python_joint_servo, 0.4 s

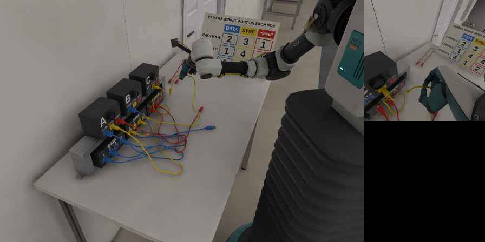R joints -2 40 110 -3 -101 119, 399 -523 160, 38 -13 -92, -31 -95 0, 0, tips 18 37 106, 19 52 108, 7 45 63, -10 43 56, -22 42 51. Torso joints 452. Base. Camera 581 479 722, -15 -77 -62, -98 18 1
arm.servo_j([-0.034, 0.693, 1.913, -0.059, -1.763, 2.085])
arm.gripper.move(0.000)
arm.move_thumb(0.018, 0.037, 0.106)
arm.move_index(0.019, 0.052, 0.108)
arm.move_middle(0.007, 0.045, 0.063)
arm.move_ring(-0.010, 0.043, 0.056)
arm.move_little(-0.022, 0.042, 0.051)
torso.move(0.452)
base.move(0.000, 0.000, 0.000)

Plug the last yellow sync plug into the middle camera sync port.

arm.servo_j([-0.132, 0.896, 1.778, 0.170, -1.675, 2.220])
arm.move_thumb(0.018, 0.043, 0.103)
arm.move_index(0.020, 0.046, 0.105)
arm.move_middle(0.007, 0.044, 0.064)
arm.move_little(-0.021, 0.042, 0.051)
